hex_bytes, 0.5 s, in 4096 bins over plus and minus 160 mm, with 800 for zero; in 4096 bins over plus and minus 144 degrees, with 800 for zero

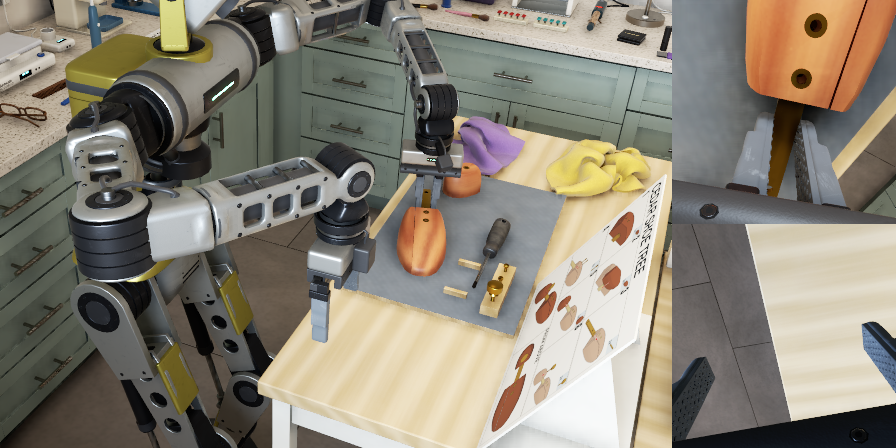R 30 716 895, 0 100 0, 35 0 94, 110. L 206 827 1353, 0 100 0, -99 0 11, 17. Base. Camera 876, 2 55 84, 100 -4 0

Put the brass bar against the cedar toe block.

8008008008008008000008427FE7FE800800800B53800800800
